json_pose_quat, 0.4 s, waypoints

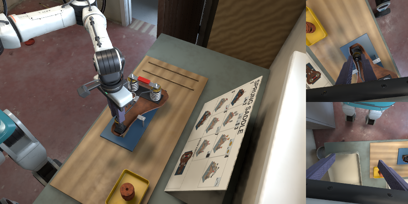R 342 -7 389, 0 0 -100, 0 100 0, 128. L 390 390 161, 1 0 -100, -99 16 0, 24. Base. Camera 746 100 870, -34 47 -81, 79 61 2
{"right": {"position": [0.342, -0.007, 0.389], "rotation": [0.000, 0.000, -1.000, 0.000], "gripper": 0.128}, "left": {"position": [0.390, 0.390, 0.161], "rotation": [0.003, -0.646, 0.763, 0.000], "gripper": 0.024}, "base": [0.000, 0.000, 0.000]}

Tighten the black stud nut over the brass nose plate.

{"right": {"position": [0.342, -0.006, 0.389]}, "left": {"rotation": [0.002, -0.787, 0.617, -0.001], "gripper": 0.000}}
